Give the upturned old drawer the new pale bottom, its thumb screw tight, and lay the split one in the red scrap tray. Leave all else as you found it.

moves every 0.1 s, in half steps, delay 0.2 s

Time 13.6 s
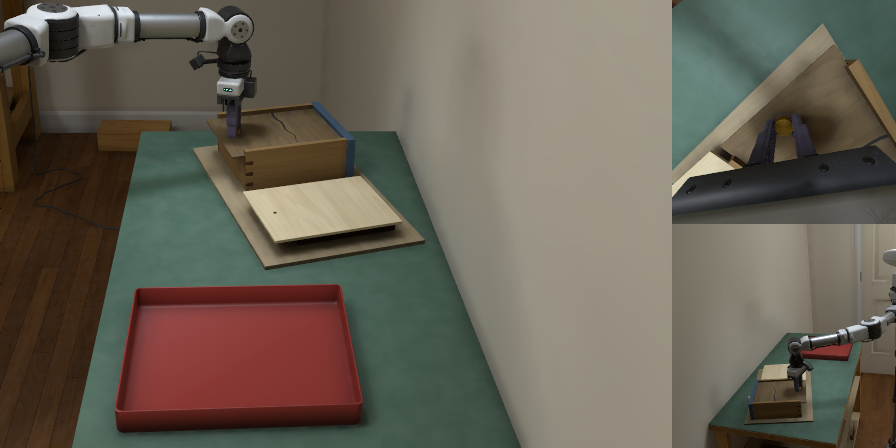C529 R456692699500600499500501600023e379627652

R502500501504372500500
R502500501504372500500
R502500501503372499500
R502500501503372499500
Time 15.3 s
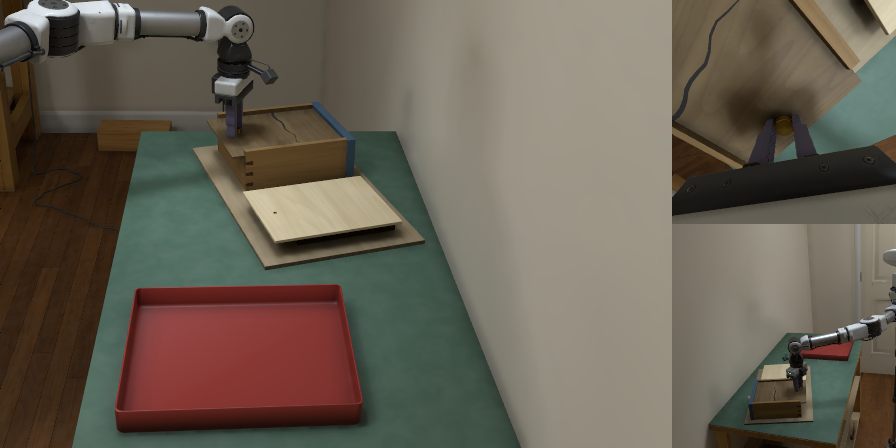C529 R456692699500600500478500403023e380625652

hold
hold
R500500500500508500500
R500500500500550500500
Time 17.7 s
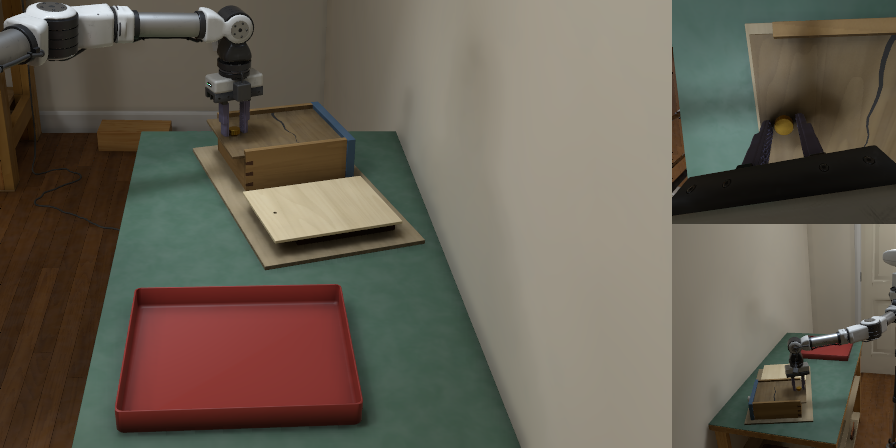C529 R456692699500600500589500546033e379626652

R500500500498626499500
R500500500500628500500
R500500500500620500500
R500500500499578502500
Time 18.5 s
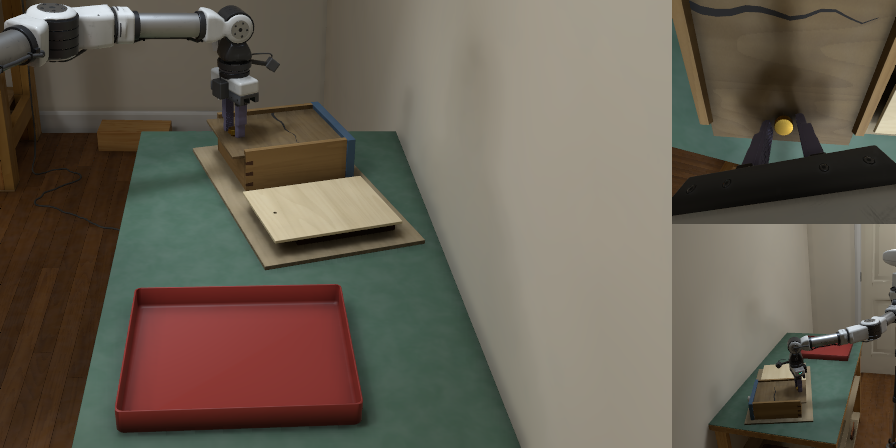C529 R456692699500600500564500423033e379627652

hold
hold
hold
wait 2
R500500500500490500500
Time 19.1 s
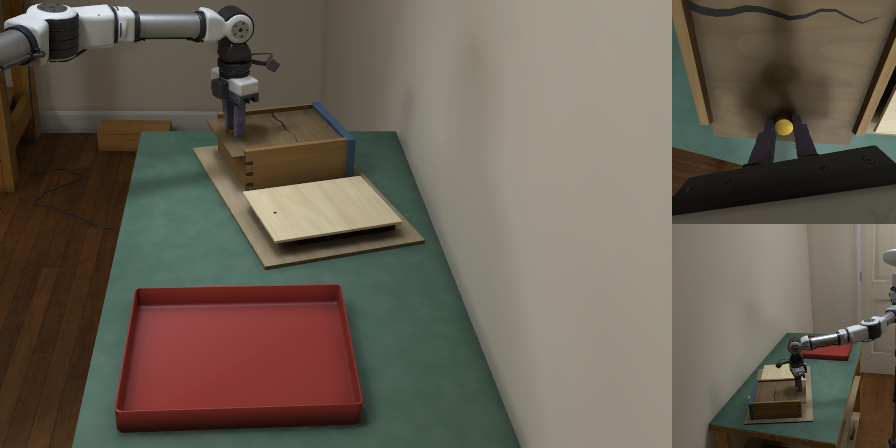C529 R456692699500600500564500423024e379627652

R500500500501450498500
R500500500501404498500
R500500500501378498500
R500500500503374499500
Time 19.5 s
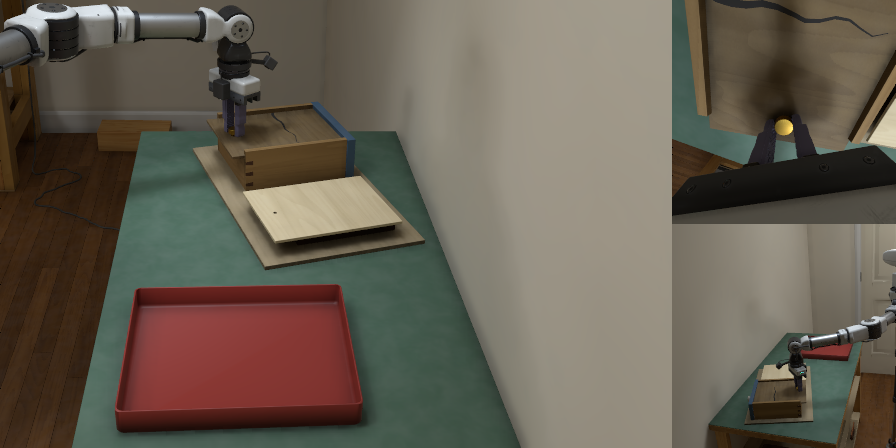C529 R456692699500600500579500439024e379627652

R500500500503374499500
R500500500502372501500
R500500500500372500500
R500500500501372498500e497506501
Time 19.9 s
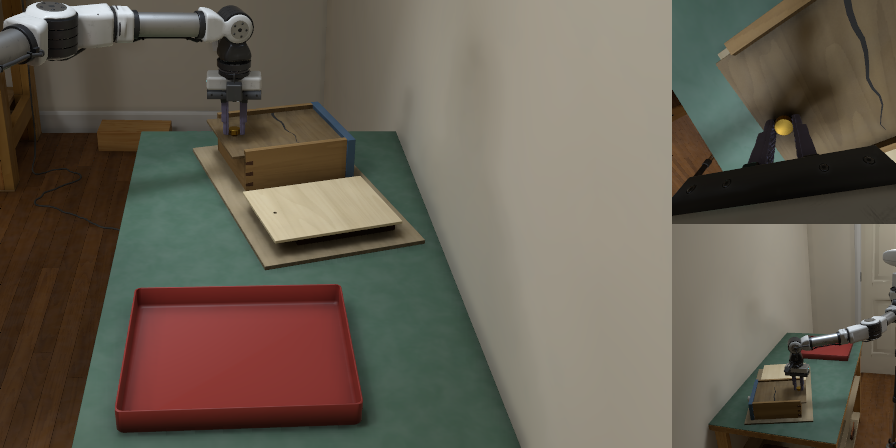C529 R456692699500600500597500523023e379626652

R500500500503372499500
R500500500503372499500
R500500500503372499500
R500500500503372499500
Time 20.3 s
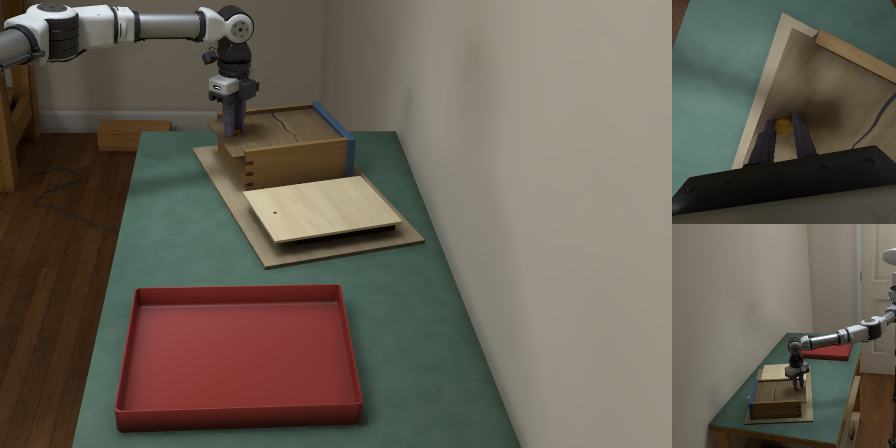C529 R456692699500600500533500595023e379627652

R500500500503372499500
R500500500503374499500
R500500500503374499500
R500500500503372499500
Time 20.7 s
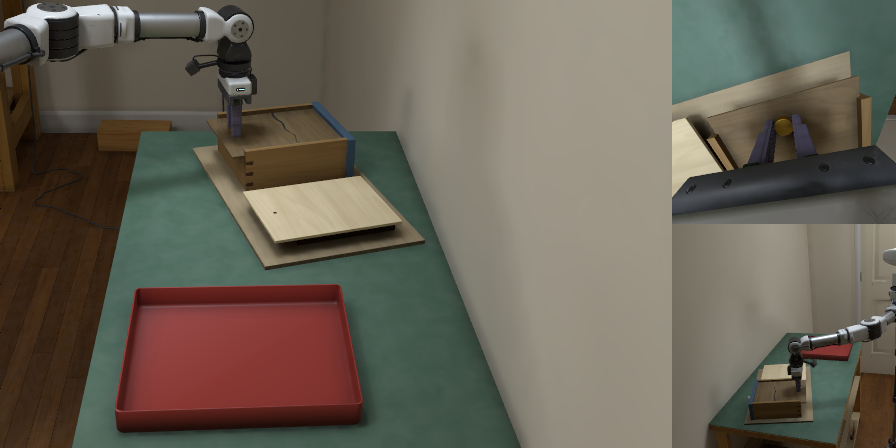C529 R456692699500600499447501585023e379626652

R500500500502372501500
R500500500502372501500
R500500500502372501500
R500500500502372501500
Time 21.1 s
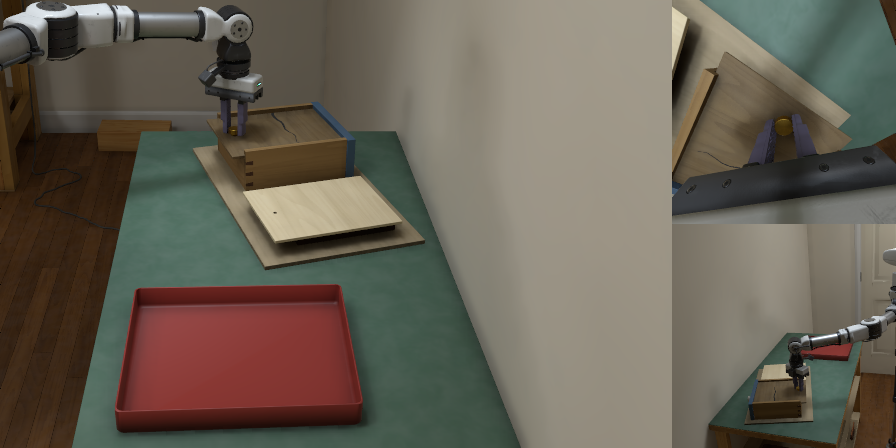C529 R456692699501600499401501512023e379626652

R500500500502372501500
R500500500502372501500
R500500500502372501500
R500500500502380501500
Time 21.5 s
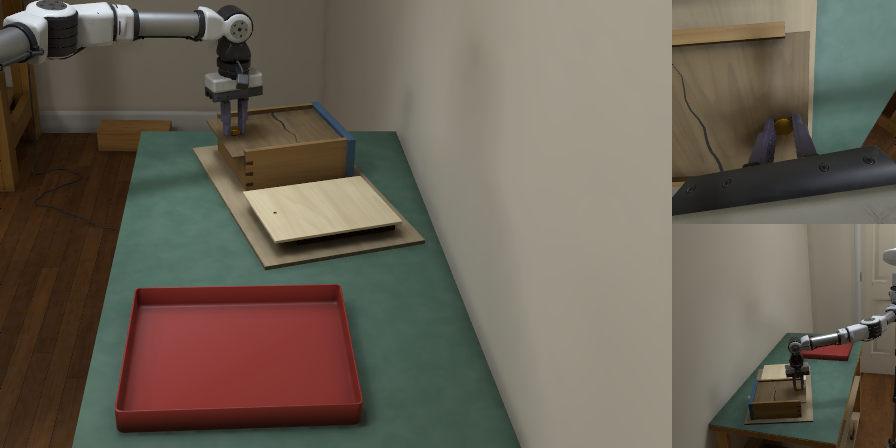C529 R456692699501600500421500438023e379626652

R500500500502422501500
hold
hold
hold
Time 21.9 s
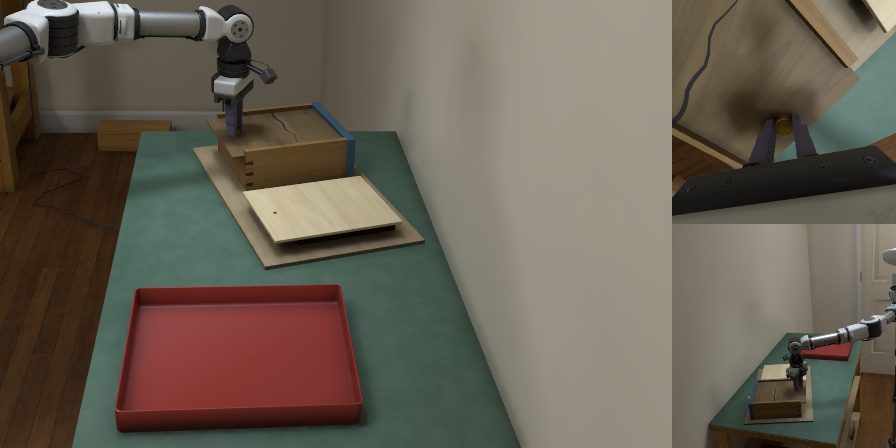C529 R456692699500600500477500403023e379625652

R500500500500500500510
hold
hold
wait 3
R500500500500526500500
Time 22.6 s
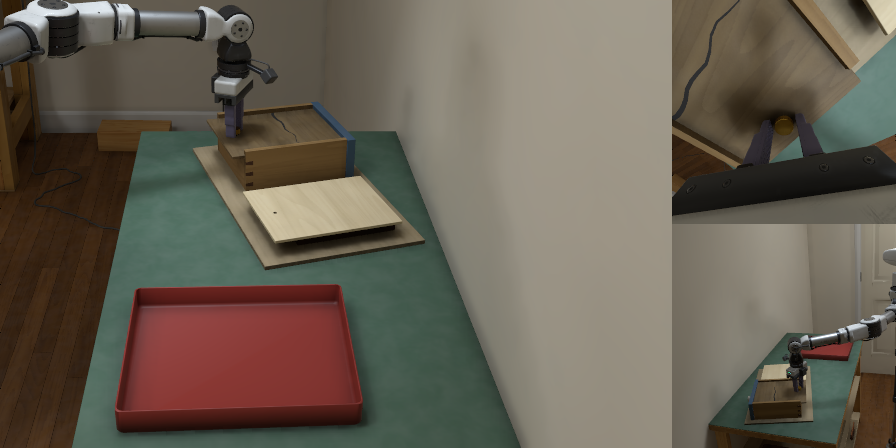C529 R456692699500600500478500403033e379625652

R500500500500574500500
R500500500500612500500
R500500500499624502500
R500500500499626502500
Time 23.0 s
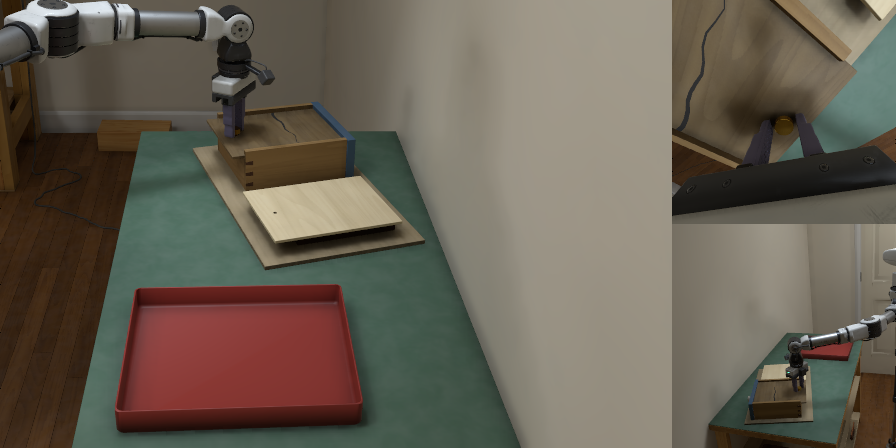C529 R456692699500600500457500410033e379625652

R500500500497628501500
R500500500498628499500
R500500500498628499500
R500500500500628500500
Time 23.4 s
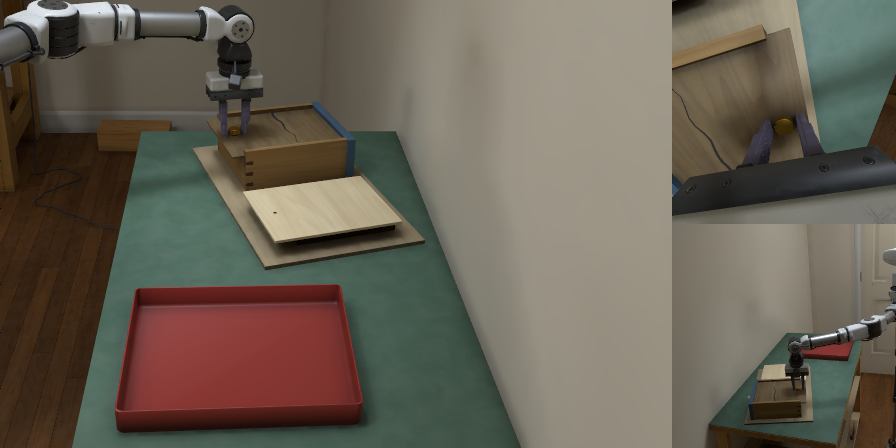C529 R456692699500600500403500476033e379625652

R500500500499628502500
R500500500499626502500
R500500500497626501500
R500500500498628499500
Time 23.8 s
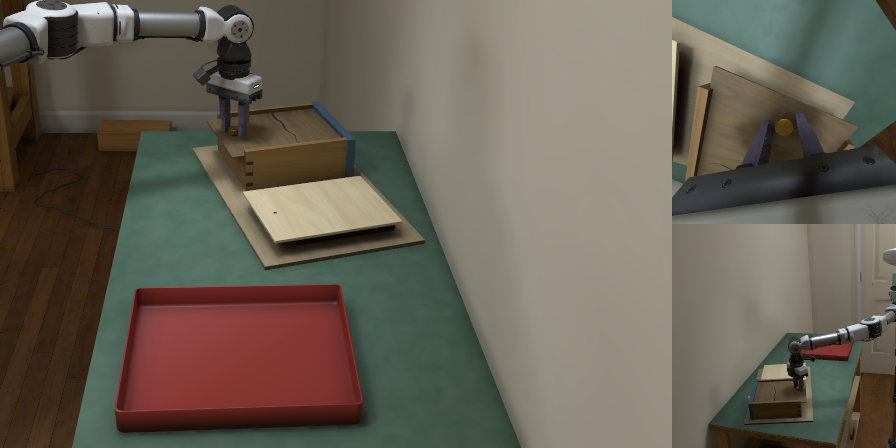C529 R456692699500600500421500561033e379626652

R500500500498628499500
R500500500499628502500
R500500500499626502500
R502500501497628501500
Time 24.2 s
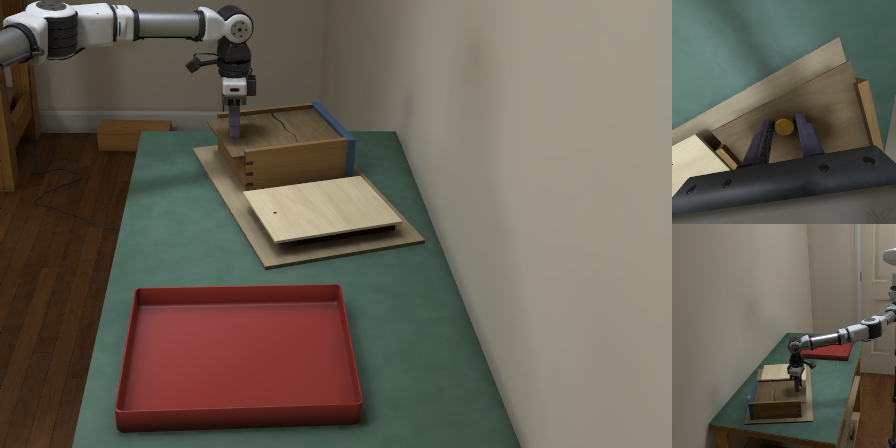C529 R456692699500600500497500600033e379626652

R500500500497628501500
R500500500497628501500
R500500500500626500500
R500500500500626500500
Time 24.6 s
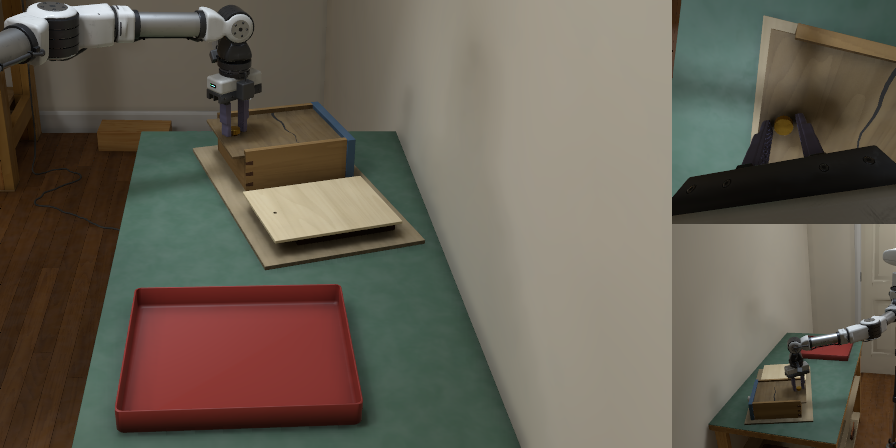C529 R456692699500600500576500565033e379626652

R500500500500628500500
R499500502497628501500
R500500500497628501500
R500500500499600502500
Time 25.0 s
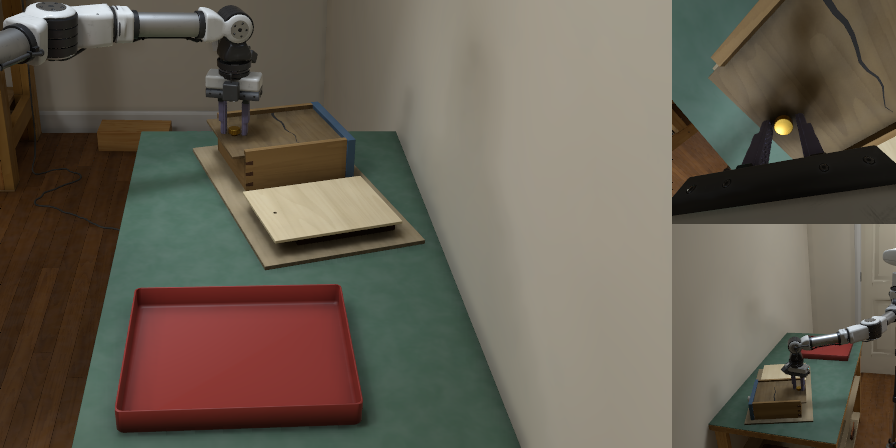C529 R456692699500600501598500482033e379626652

R500500500500554500500
hold
R500500500
hold
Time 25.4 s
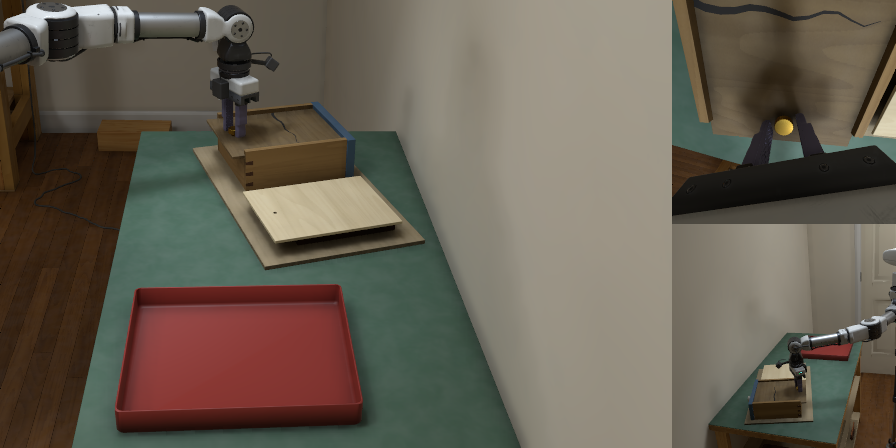C529 R456692699500600500565500424033e379626652

R500500500500500500467
hold
hold
hold
hold
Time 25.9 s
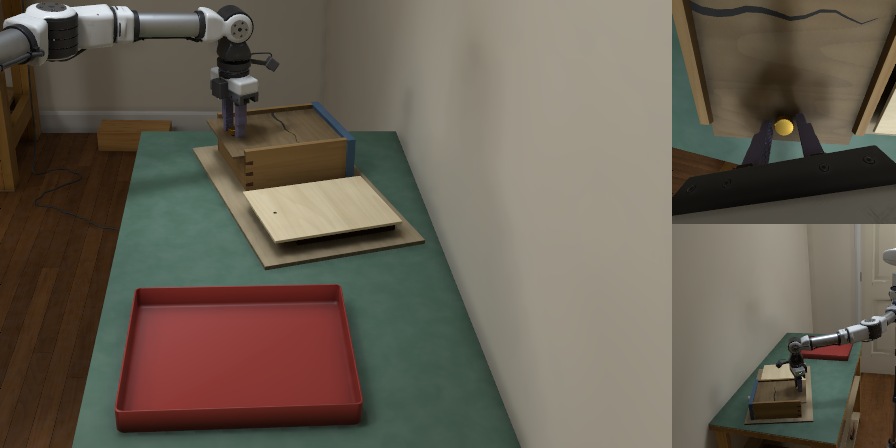C529 R456692699500600500564500423031e379627652

hold
R500500500500490500500
R500500500502450501500
R500500500502404501500
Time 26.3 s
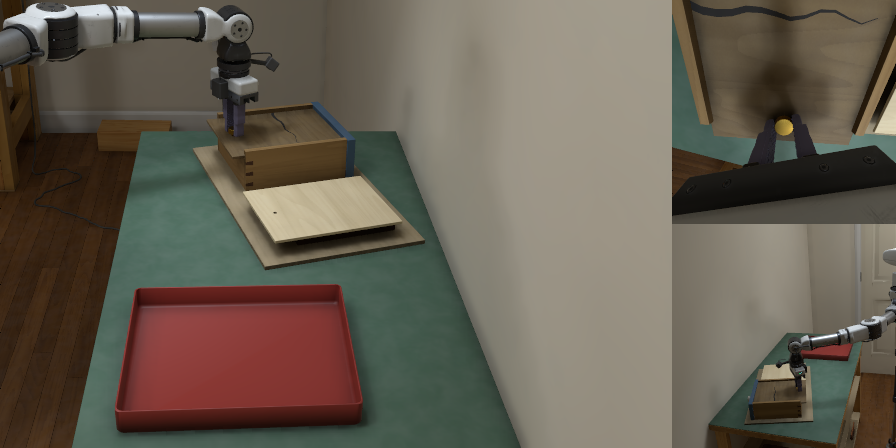C529 R456692699500600500565500424023e379627652

R500500500502378501500
R500500500502374501500e503506499
R500500500502374501500
R500500500502372501500
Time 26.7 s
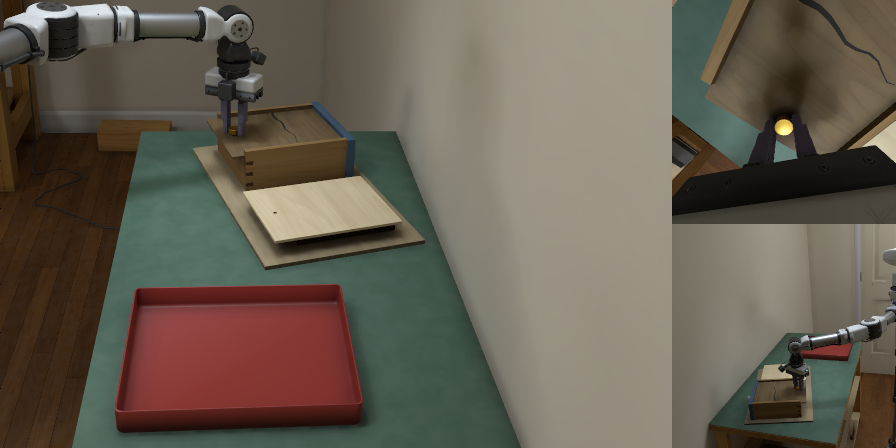C529 R456692699500600499598500479023e379626652

R500500500502372501500
R500500500502372501500
R500500500502372501500
R500500500502372501500
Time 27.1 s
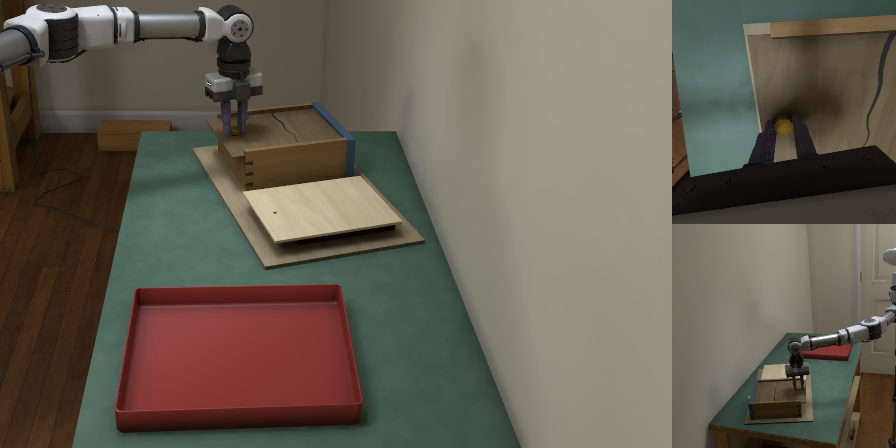C529 R456692699500600499578500563023e379627652

R500500500503372499500
R500500500503372499500
R500500500503374499500
R500500500502374501500
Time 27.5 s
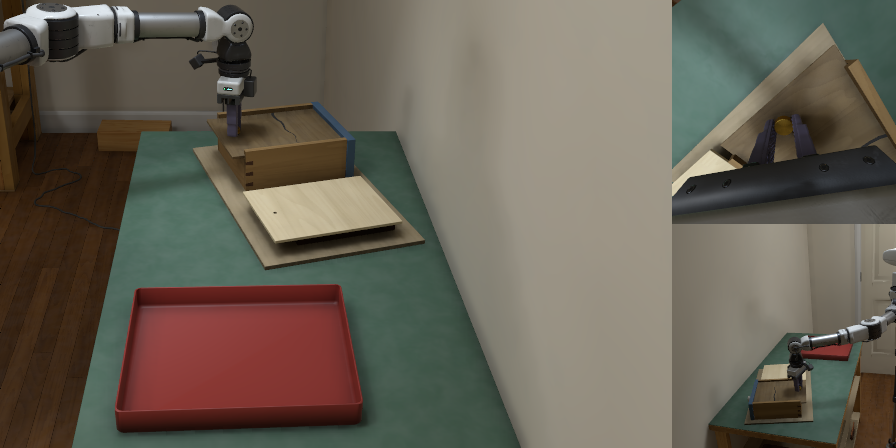C529 R456692699500600499488501599023e379627652

R500500500502372501500
R500500500502372501500
R500500500503372502500
R500500500503372502500
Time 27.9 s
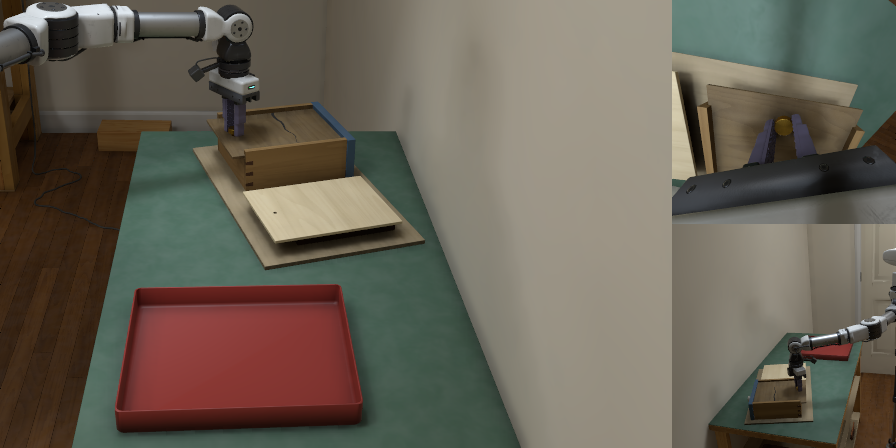C529 R456692699501600499422501562023e379626652

R500500500503372502500
R500500500502372501500
R500500500502372501500
R500500500502372501500
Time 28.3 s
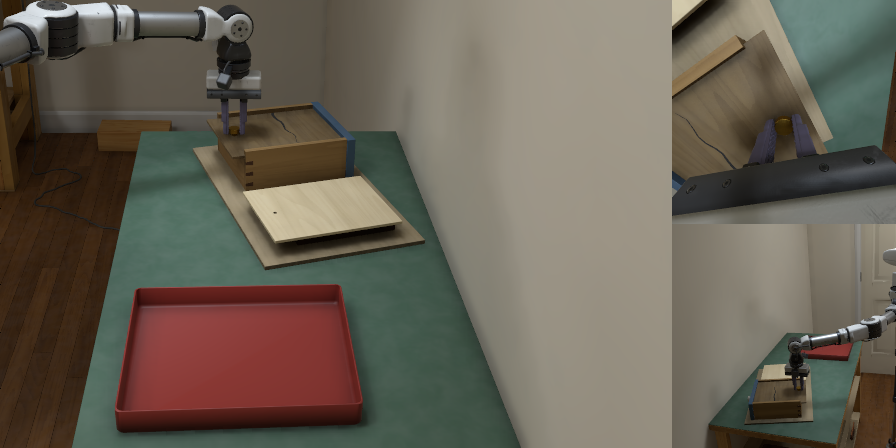C529 R456692699500600500402500478023e379626652

R500500500502372501500
R500500500502382501500
R500500500502422501500
hold
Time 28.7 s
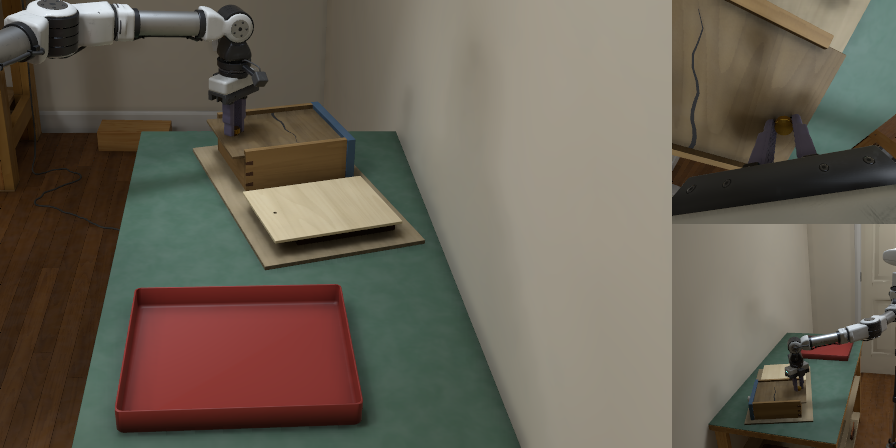C529 R456692699500600500456500410023e379625652

hold
hold
R500500500500500500510
hold
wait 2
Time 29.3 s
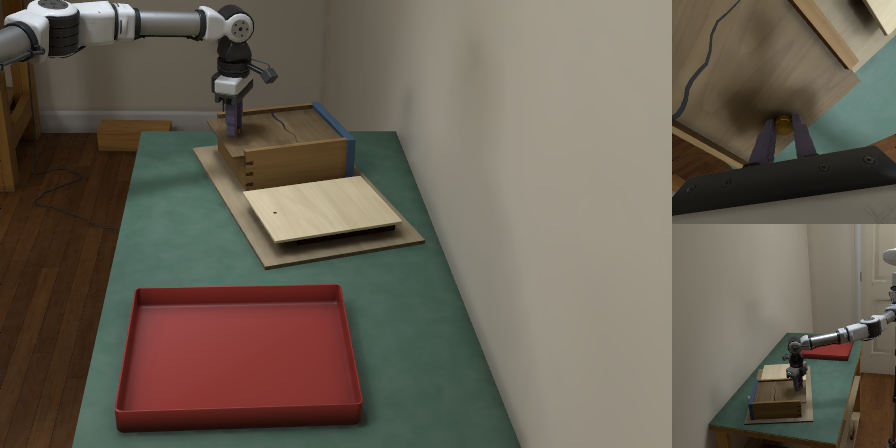C529 R456692699500600499478499402023e380625652

hold
hold
R500500500500526500500
R500500500500574500500
R500500500500612500500
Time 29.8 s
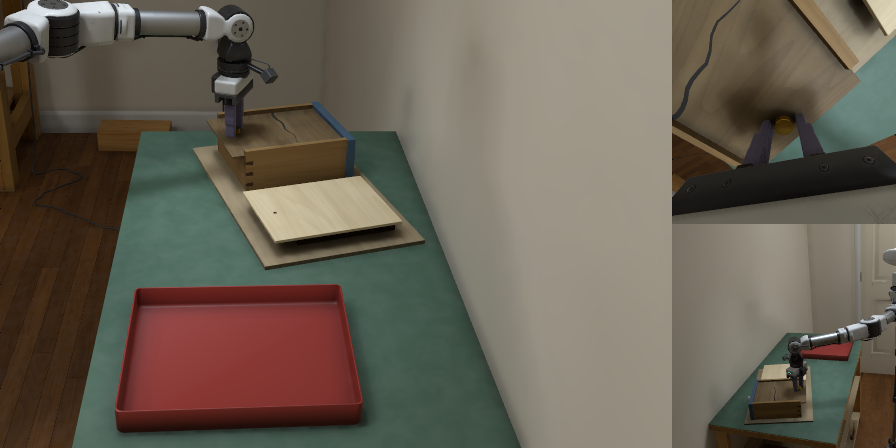C529 R456692699500600500478500402033e380625652

R500500500500626500500
R500500500498626499500
R500500500497626501500
R500500500499628502500
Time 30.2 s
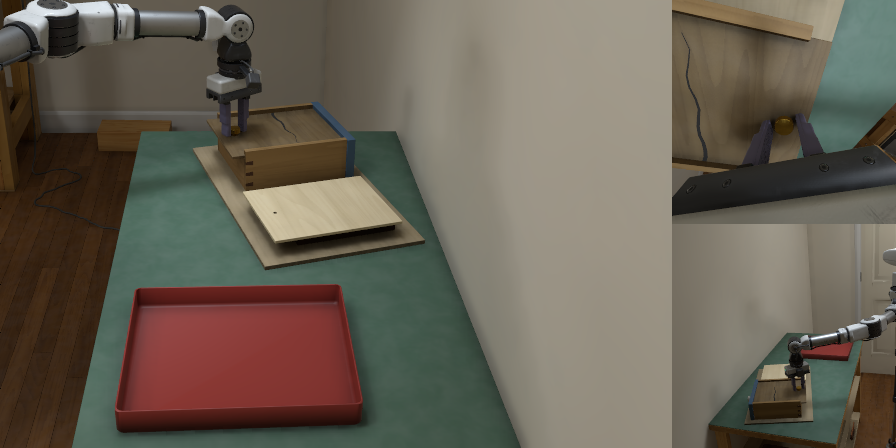C529 R456692699500600500423500436033e379625652

R500500500500628500500
R500500500498628499500
R499500502497628501500
R500500500499628502500
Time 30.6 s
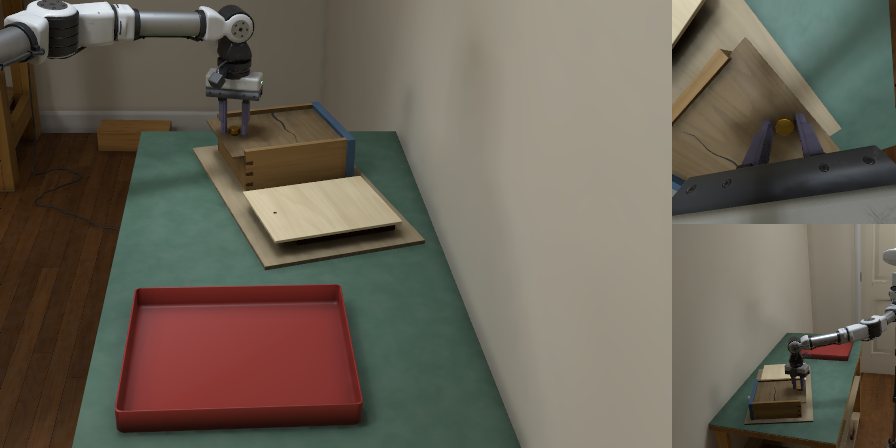C529 R456692699500600500402500520033e379625652

R500500500500628500500
R500500500498626499500
R500500500497626501500
R500500500499628502500
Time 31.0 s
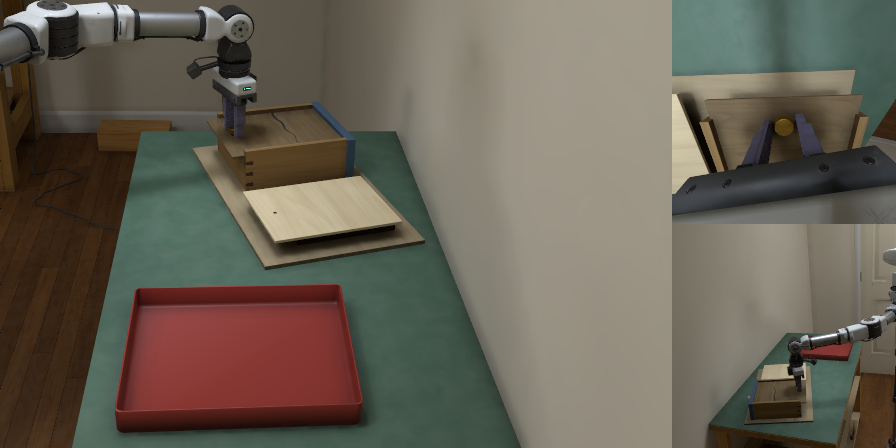C529 R456692699500600500454500589033e379626652

R502500501500628500500
R500500500498628499500
R500500500497628501500
R500500500499628502500
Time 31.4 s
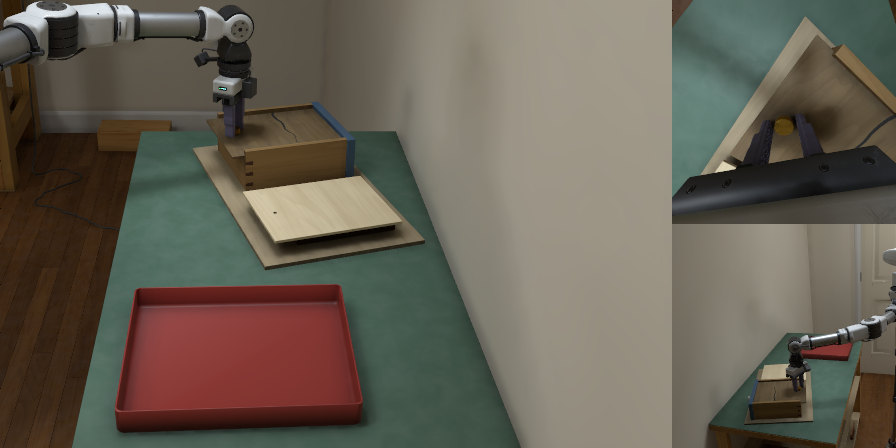C529 R456692699500600500540500591033e379626652

R500500500499626502500
R500500500499626502500
R500500500497628501500
R501500498498628499500
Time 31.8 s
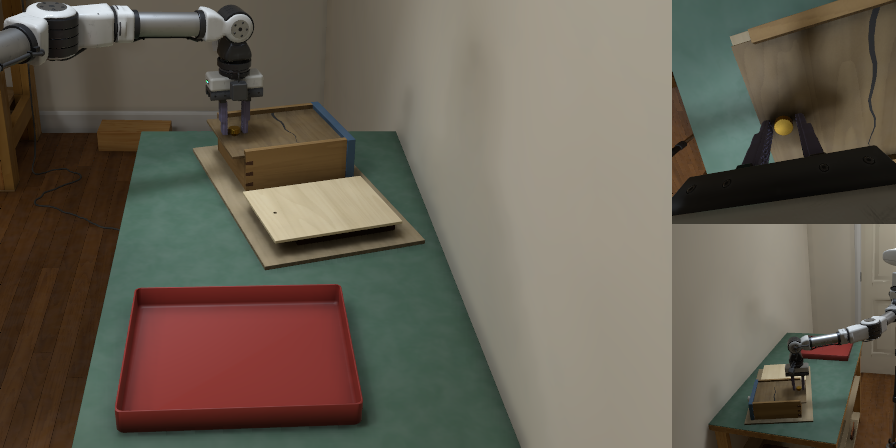C529 R456692699500600500597500526033e379626652

R500500500498628499500
R500500500500600500500
R500500500499554502500
hold
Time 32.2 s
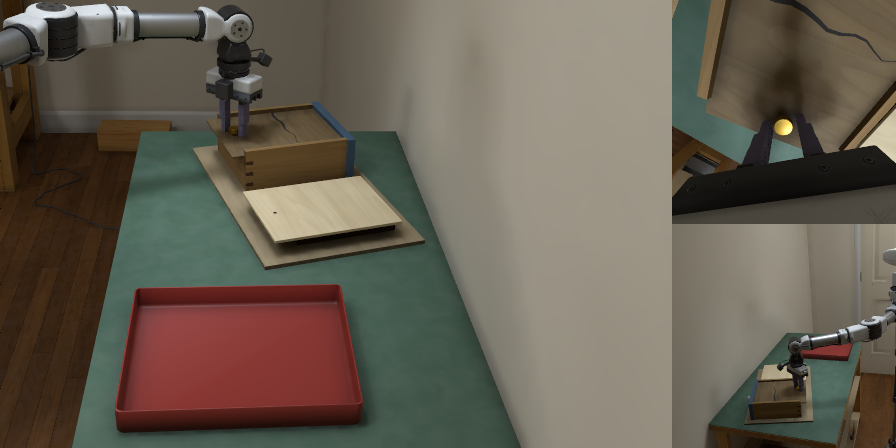C529 R456692699500600500581500441033e379626652

hold
hold
R500500500501498498467
hold
